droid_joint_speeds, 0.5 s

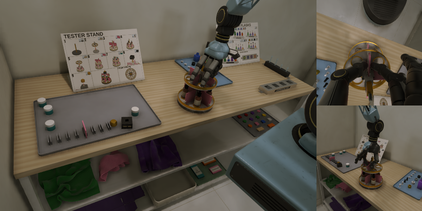R joints 31 32 9 115 0 36 -119, 598 -210 187, -1 9 -100, -10 99 10, 5, tips 0 -15 175, 30 95 176, 0 13 178, -30 100 175. Torso joints 584. Camera 40 601 684, 60 -53 -60, -60 -79 10

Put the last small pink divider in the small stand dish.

[0.00, -0.03, 0.00, 0.00, 0.00, 0.03, 0.00, 0.95, 0.000, -0.002, 0.000, 0.000, 0.046, -0.030, 0.000, 0.003, 0.000, 0.000, 0.040, -0.029, 0.000]
